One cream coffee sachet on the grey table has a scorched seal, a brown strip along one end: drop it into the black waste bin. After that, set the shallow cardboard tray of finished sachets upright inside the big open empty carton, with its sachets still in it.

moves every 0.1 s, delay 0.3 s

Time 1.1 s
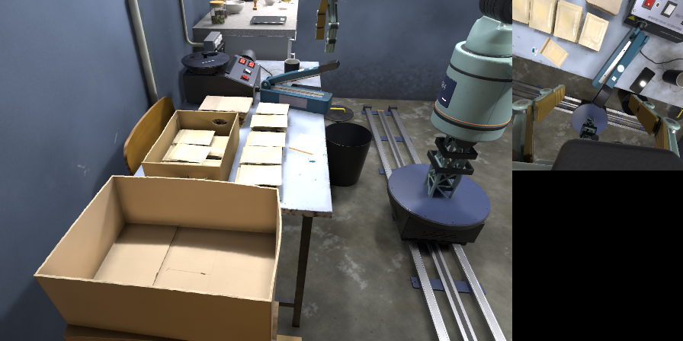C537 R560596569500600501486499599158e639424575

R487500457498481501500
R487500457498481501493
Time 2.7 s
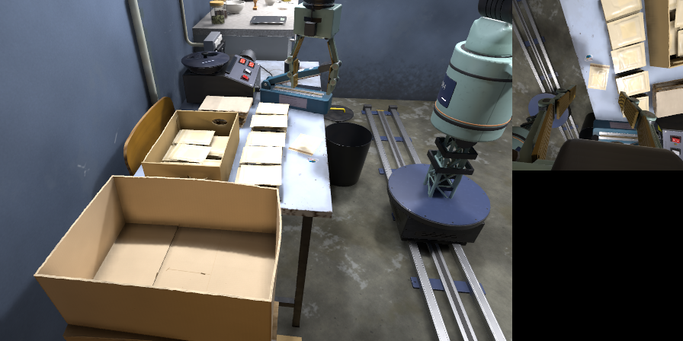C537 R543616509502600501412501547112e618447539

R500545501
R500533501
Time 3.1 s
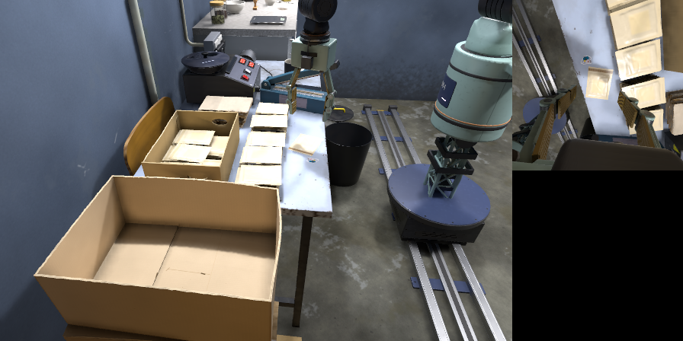C537 R542638508501600501412501548109e608460534

hold
hold
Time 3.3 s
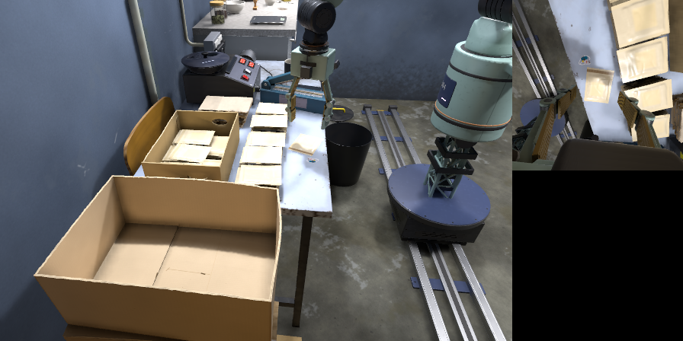C537 R542643508501600501412500548109e606462534

R500501500500500500497
R501507503
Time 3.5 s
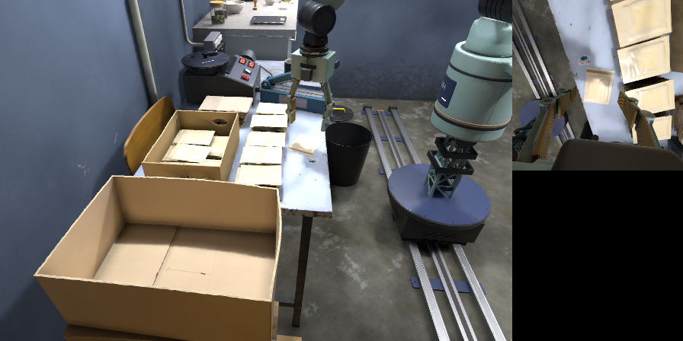C537 R543643509500600500412500548109e606462534

R503515505500500500496
R504526507
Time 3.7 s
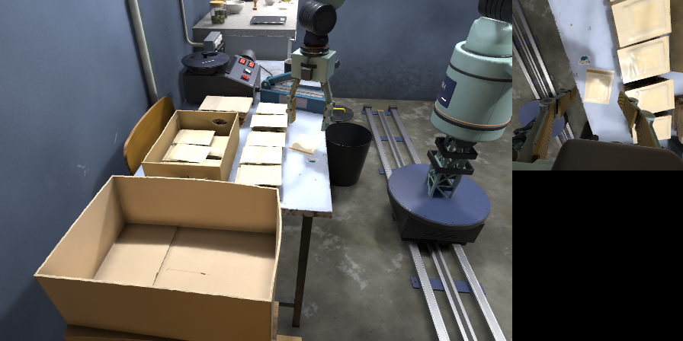C537 R543643509500600500412500548109e606462534

R503533507500499501500
R502533505
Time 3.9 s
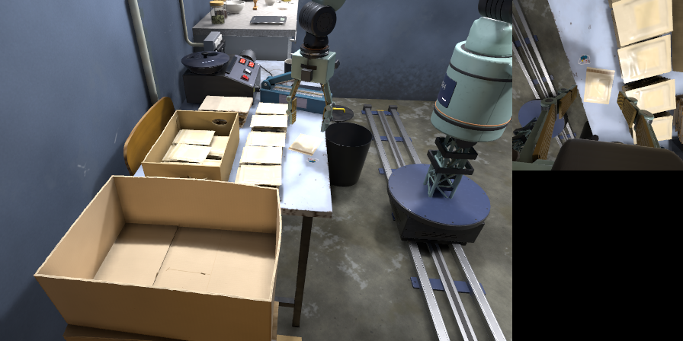C537 R543646510501600500412500548105e605464534

R501527502
R500520500
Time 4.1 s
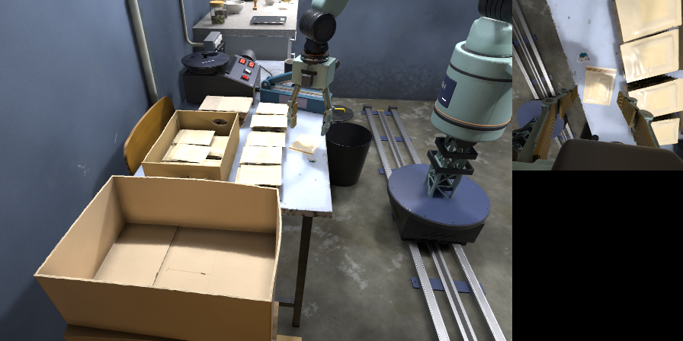C537 R544653511500600500412500547105e602468534

R500517500
R501514500
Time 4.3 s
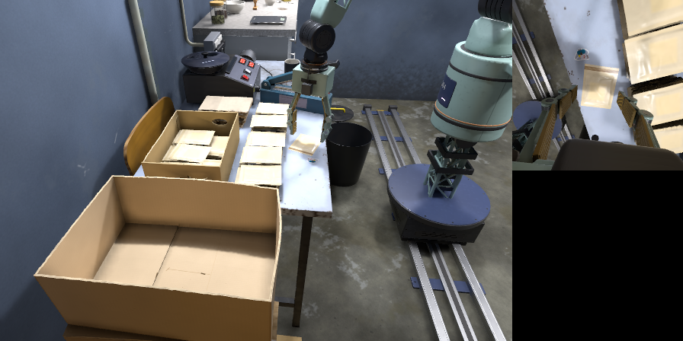C537 R544659512500600500412500547105e599472533

R500512500
R500507500
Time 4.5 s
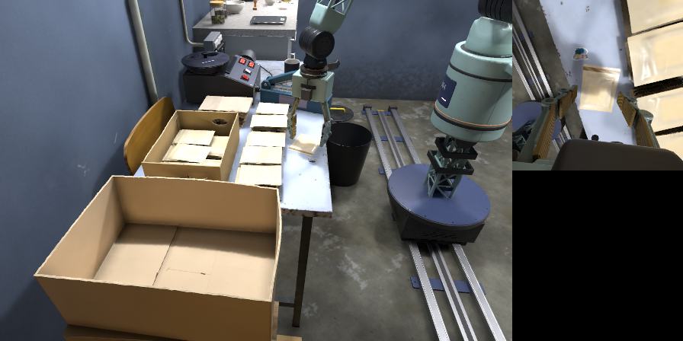C537 R544663512500600500412500547105e597475532

hold
hold
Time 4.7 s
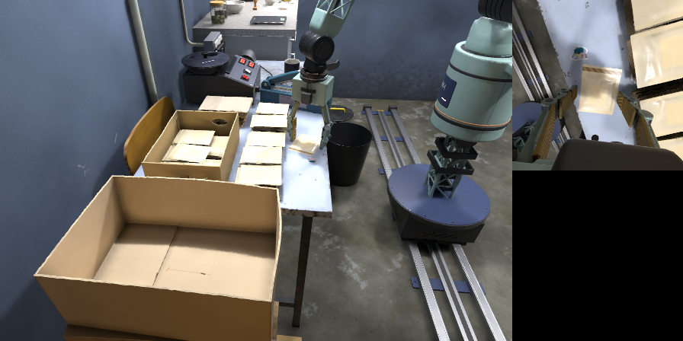C537 R544665512500600500412500547106e596476532

R500502500500500500492
R500499500500500500490
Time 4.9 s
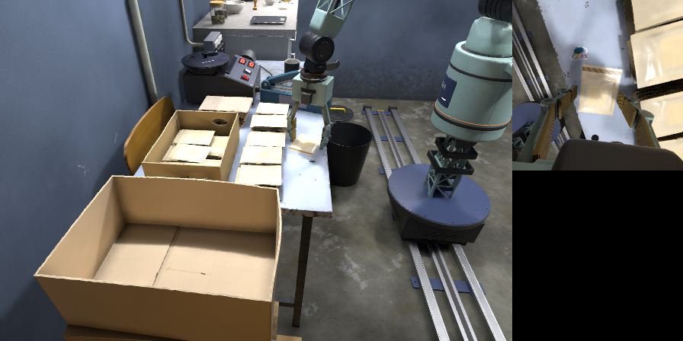C537 R544665512500600500412500547107e596476532

R500499500500500500490
R501499500500500500460
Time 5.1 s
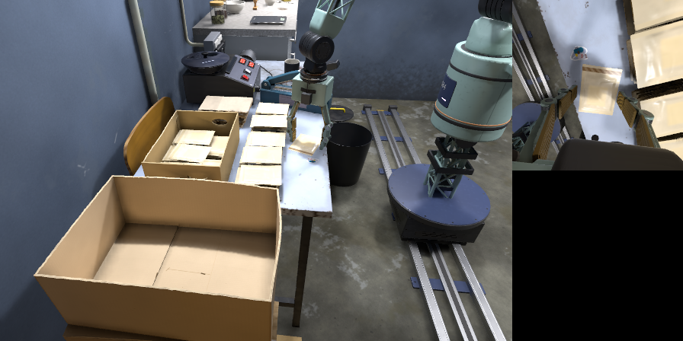C537 R544665512500600500412500547106e596476532

R500500500500500500460
R500501500500500500490
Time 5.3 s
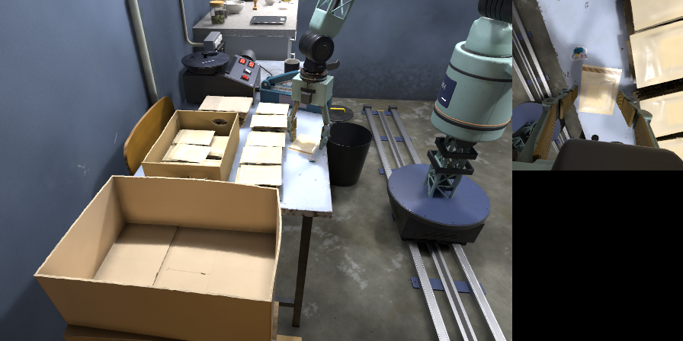C537 R544664512500600500412500547096e597476532

R500502501500500500490
R500502501500500500490
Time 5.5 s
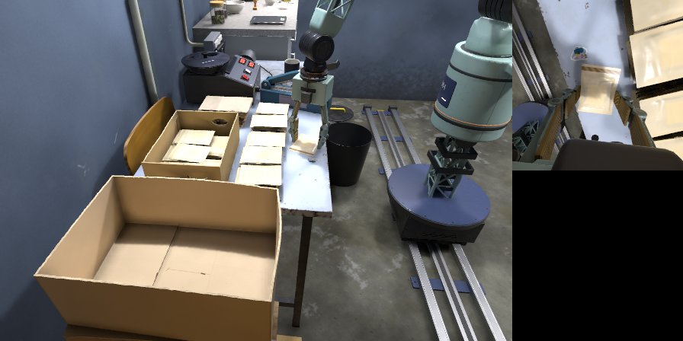C537 R544664511500600500412500547075e597475532

R500502501500500500490
R500502500500500500490
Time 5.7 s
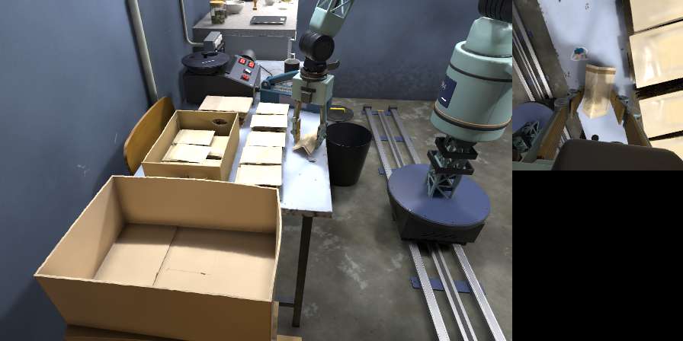C537 R544664511500600500412500547072e597475532

hold
hold
